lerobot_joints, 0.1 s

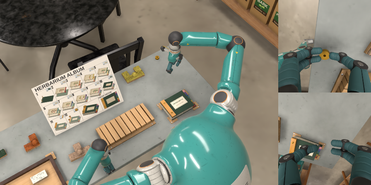R joints 90 88 -54 112 -80 96 -57, 454 -319 153, -1 -1 -100, 24 -97 0, 30, tips 0 -24 129, 12 23 130, -12 23 130. L joints 64 94 -53 138 -97 77 60, 336 297 19, 0 0 -100, 100 -6 0, 16, tips 0 19 129, 12 -13 131, -12 -16 131. Torso joints 411. Base. Camera -264 577 1620, 42 -37 -83, -69 -72 -3
{"right_j1.pos": 90.0, "right_j2.pos": 88.2, "right_j3.pos": -53.8, "right_j4.pos": 112.0, "right_j5.pos": -79.6, "right_j6.pos": 95.9, "right_j7.pos": -56.6, "right_grip.pos": 24, "right_thumb_x.pos": 0.0, "right_thumb_y.pos": -24.4, "right_thumb_z.pos": 129.5, "right_index_x.pos": 11.5, "right_index_y.pos": 22.6, "right_index_z.pos": 130.1, "right_middle_x.pos": -11.5, "right_middle_y.pos": 22.6, "right_middle_z.pos": 130.3, "left_j1.pos": 64.2, "left_j2.pos": 94.2, "left_j3.pos": -52.8, "left_j4.pos": 138.5, "left_j5.pos": -96.9, "left_j6.pos": 76.6, "left_j7.pos": 60.5, "left_grip.pos": 13, "left_thumb_x.pos": 0.0, "left_thumb_y.pos": 19.1, "left_thumb_z.pos": 129.2, "left_index_x.pos": 11.5, "left_index_y.pos": -13.3, "left_index_z.pos": 130.6, "left_middle_x.pos": -11.5, "left_middle_y.pos": -15.6, "left_middle_z.pos": 130.6, "t1.pos": 410.6, "forward.pos": 0.0, "left.pos": 0.0, "turn_left.pos": 0.0}

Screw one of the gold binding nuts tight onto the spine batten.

{"right_j1.pos": 90.0, "right_j2.pos": 88.2, "right_j3.pos": -53.8, "right_j4.pos": 112.0, "right_j5.pos": -79.6, "right_j6.pos": 95.8, "right_j7.pos": -56.7, "right_grip.pos": 24, "right_thumb_x.pos": 0.0, "right_thumb_y.pos": -23.9, "right_thumb_z.pos": 128.6, "right_index_x.pos": 11.5, "right_index_y.pos": 22.0, "right_index_z.pos": 130.0, "right_middle_x.pos": -11.5, "right_middle_y.pos": 21.9, "right_middle_z.pos": 130.2, "left_j1.pos": 67.2, "left_j2.pos": 96.6, "left_j3.pos": -49.8, "left_j4.pos": 139.5, "left_j5.pos": -90.8, "left_j6.pos": 79.0, "left_j7.pos": 59.9, "left_grip.pos": 1, "left_thumb_x.pos": 0.0, "left_thumb_y.pos": 14.4, "left_thumb_z.pos": 127.2, "left_index_x.pos": 11.5, "left_index_y.pos": -9.3, "left_index_z.pos": 128.6, "left_middle_x.pos": -11.5, "left_middle_y.pos": -11.2, "left_middle_z.pos": 128.5, "t1.pos": 410.7, "forward.pos": 0.0, "left.pos": 0.0, "turn_left.pos": 0.0}
